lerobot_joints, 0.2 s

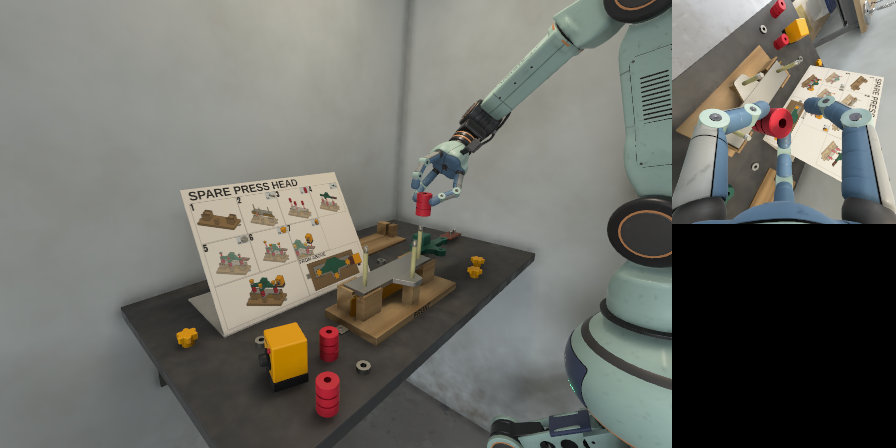R joints 32 -3 124 60 72 -66, 370 -7 244, 34 68 -64, 92 -12 37, 41, tips 0 -27 146, 30 17 147, -20 12 146. Torso joints 188. Base. Camera 210 729 391, 44 -85 -29, -89 -46 1
{"j1.pos": 32.1, "j2.pos": -2.8, "j3.pos": 123.8, "j4.pos": 59.9, "j5.pos": 71.8, "j6.pos": -65.9, "grip.pos": 29, "thumb_x.pos": 0.0, "thumb_y.pos": -27.1, "thumb_z.pos": 145.9, "index_x.pos": 29.7, "index_y.pos": 17.1, "index_z.pos": 146.7, "middle_x.pos": -20.5, "middle_y.pos": 12.0, "middle_z.pos": 146.2, "t1.pos": 187.7, "forward.pos": 0.0, "left.pos": 0.0, "turn_left.pos": 0.0}

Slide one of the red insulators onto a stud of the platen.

{"j1.pos": 32.0, "j2.pos": -1.4, "j3.pos": 125.0, "j4.pos": 60.6, "j5.pos": 70.4, "j6.pos": -68.2, "grip.pos": 18, "thumb_x.pos": 0.0, "thumb_y.pos": -24.4, "thumb_z.pos": 145.2, "index_x.pos": 30.0, "index_y.pos": 17.2, "index_z.pos": 146.8, "middle_x.pos": -17.2, "middle_y.pos": 8.7, "middle_z.pos": 144.9, "t1.pos": 187.7, "forward.pos": 0.1, "left.pos": 0.0, "turn_left.pos": 0.0}
